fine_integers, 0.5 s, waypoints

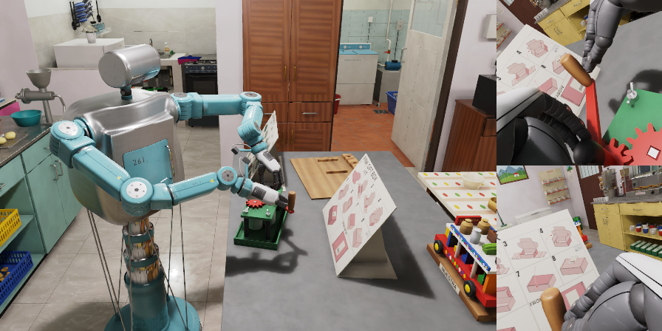R 585 193 195, 17 80 -57, 98 -21 0, 0, tips 14 38 125, 18 50 125, 6 44 72. L 471 267 181, -1 -1 -100, -100 -3 1, 24, tips 15 -27 124, 23 -67 125, 6 -65 125. Base. Camera 1219 -806 854, -57 72 -41, 79 62 -1
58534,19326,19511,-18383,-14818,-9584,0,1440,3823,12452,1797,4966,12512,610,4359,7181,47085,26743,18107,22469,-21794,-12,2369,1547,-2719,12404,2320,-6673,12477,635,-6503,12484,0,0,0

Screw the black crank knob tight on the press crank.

58573,19316,19487,-18384,-14816,-9583,0,1484,4216,12378,1768,5262,12508,608,4358,7169,47184,26764,18157,11201,-29322,40,869,1557,-4294,11987,2224,-6034,12293,645,-5740,12274,0,4,-2
